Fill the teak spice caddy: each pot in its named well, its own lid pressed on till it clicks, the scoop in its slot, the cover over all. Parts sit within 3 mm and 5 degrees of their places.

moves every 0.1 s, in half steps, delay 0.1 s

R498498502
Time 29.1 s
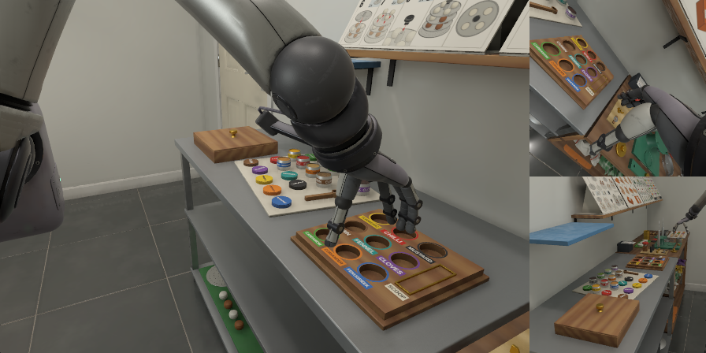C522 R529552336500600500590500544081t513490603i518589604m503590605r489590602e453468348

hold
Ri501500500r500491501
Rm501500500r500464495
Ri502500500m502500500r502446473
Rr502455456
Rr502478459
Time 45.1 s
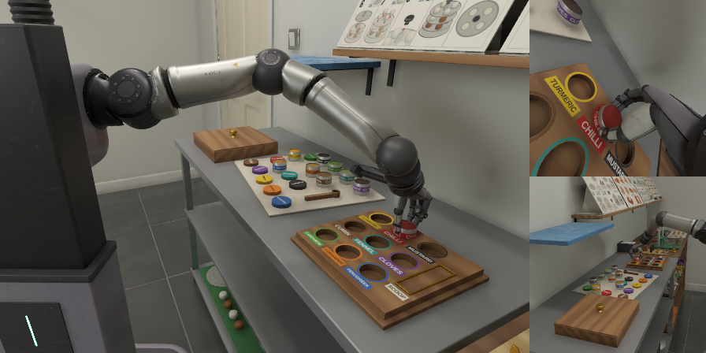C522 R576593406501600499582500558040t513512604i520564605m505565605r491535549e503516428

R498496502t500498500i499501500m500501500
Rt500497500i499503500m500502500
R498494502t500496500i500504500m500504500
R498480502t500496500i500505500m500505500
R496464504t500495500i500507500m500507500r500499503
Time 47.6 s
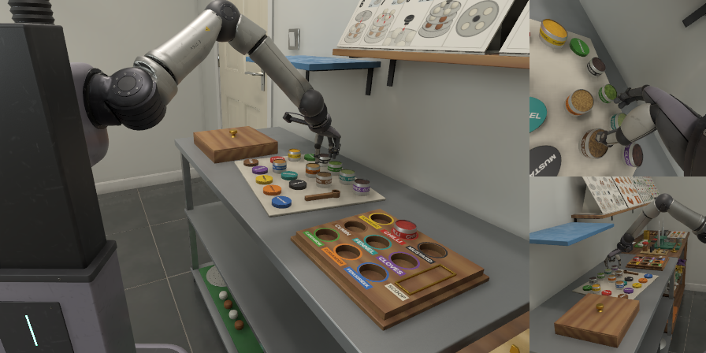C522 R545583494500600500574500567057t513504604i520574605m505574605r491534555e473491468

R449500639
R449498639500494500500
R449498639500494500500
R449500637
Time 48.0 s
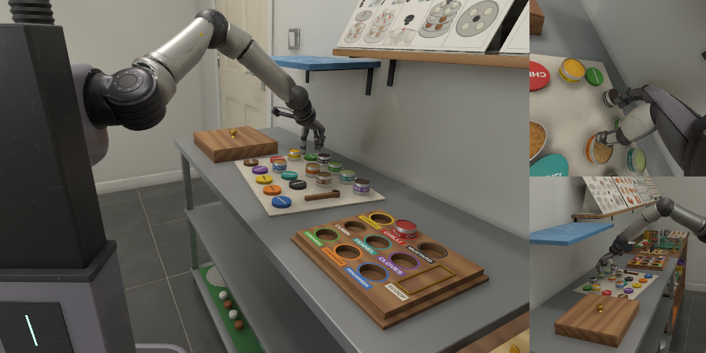C522 R538583516500600499572500569057t513504604i520574605m505574605r491534555e465497478

R452504627502496500500
R457512608502496500500
R468522580
R477528551
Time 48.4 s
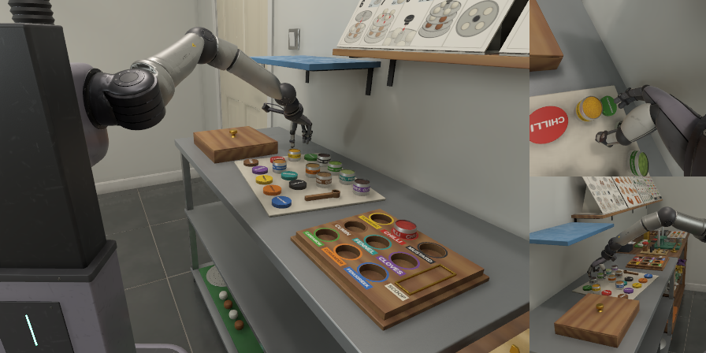C522 R531585535500600500571500571057t513504604i520574605m505574605r491534555e457507486

R487524527
hold
hold
hold
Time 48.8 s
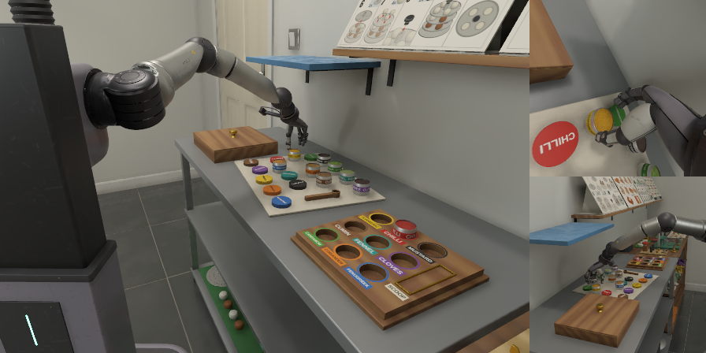C522 R530588538500600500571500571057t513504604i520574605m505574605r491534555e457510487

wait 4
R500496496
hold
hold
R498498498
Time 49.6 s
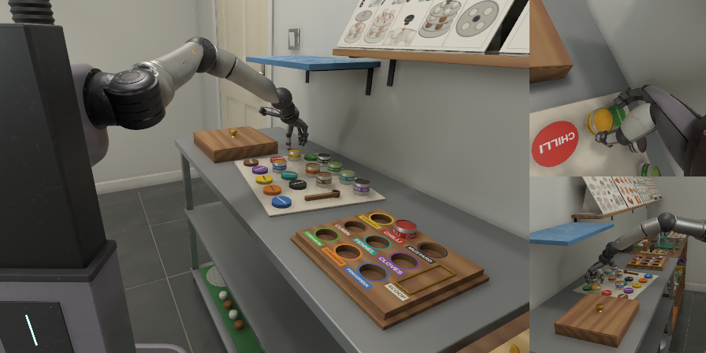C522 R530588538500600500571500571057t513504604i520574605m505574605r491534555e457510487

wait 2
R496508498
R496518496
R496526496
R498524496
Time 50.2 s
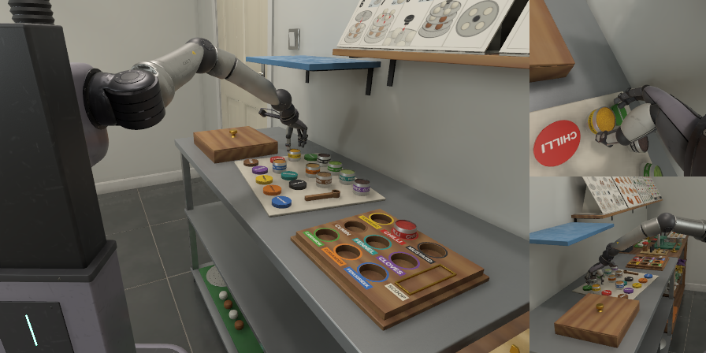C522 R529591538500600500571500571057t513504604i520574605m505574605r491534555e457511487

R500516498500500500500
hold
R498502498
hold
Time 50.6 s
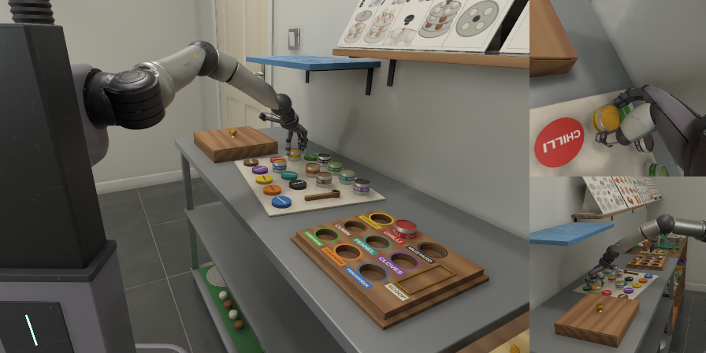C522 R529593538500600500571500571057t513504604i520574605m505574605r491534555e458513487

hold
hold
Rt500505500i500495500m500496500
Ri500494500m500495500
Rt500505500i500494500m500495500
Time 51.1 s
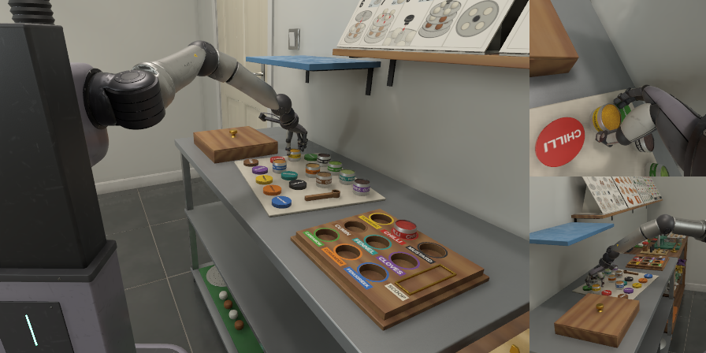C522 R529593538500600500571500571051t513507604i520570605m505571605r491534555e458513487

Rt500505500i500495500m500495500
Rt500505500m500495500
hold
Rt500504500m500499500
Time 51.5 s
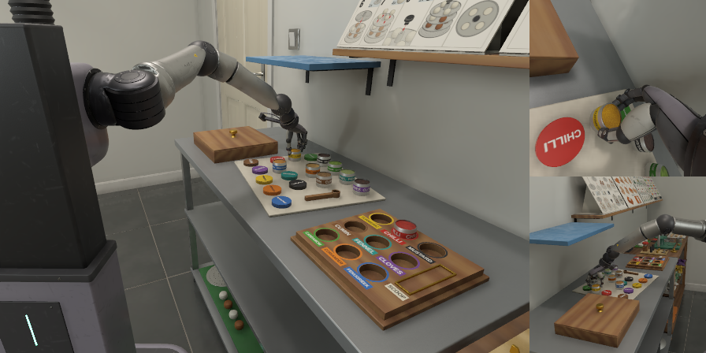C522 R529593538500600500571500571043t513511605i520566605m505566605r491534555e458513487

Rt500512499i500494500m500496499r500500498
Rt501520497i499490499m500492498
Rt501520496i499489498m500491497r500500497
R498494498t502521495i499486497m500489497
R500482494t502518496i499488498m500490498r500500498
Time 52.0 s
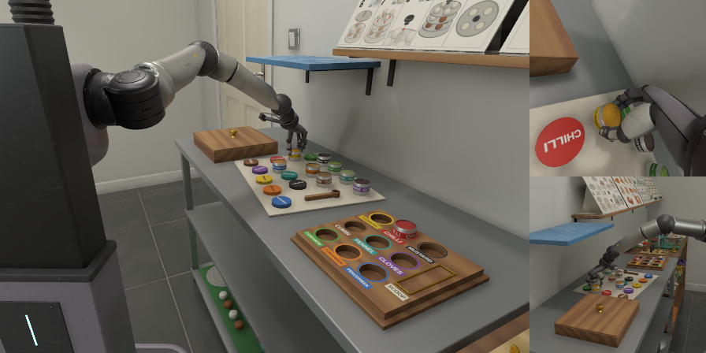C522 R529593538500600500571500571039t513514605i520566605m505565605r491534553e458513487

R501466488t502516497i499490499m500492499r500500498
R510450465500504500500t501514498i499492499m500494499r500500498e503456486
R517444441500508500500t501512498i499493499m500495499r500500498
R529442410500512500500t501509499i500494499m500496499r500500498
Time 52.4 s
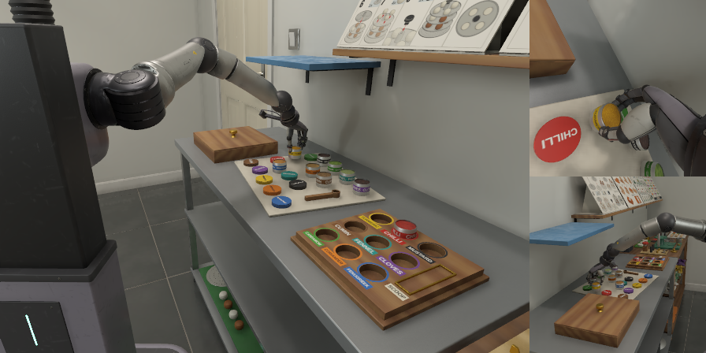C522 R530588535500600500571500570040t513513604i520565605m505564605r492534550e458507486

R536444388500514500500t501507499i500495499m500497499r500501498
R540452374500516500500t501506500i500496500m500498500
R541462366500516500500e535432444
R543476362500518500500t500510499i499494499m500497499e543442440
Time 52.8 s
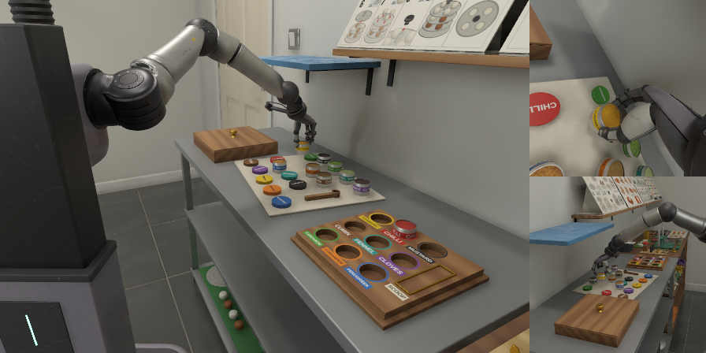C522 R536580518500600500576500565041t513512605i520565605m505565605r491535548e461495479

R545486360500518500500t501512499i499493499m500496499r500501499
R545494360500518500500t501511499
R545498360498518500500
R543500360498518500500t501510498i499494499
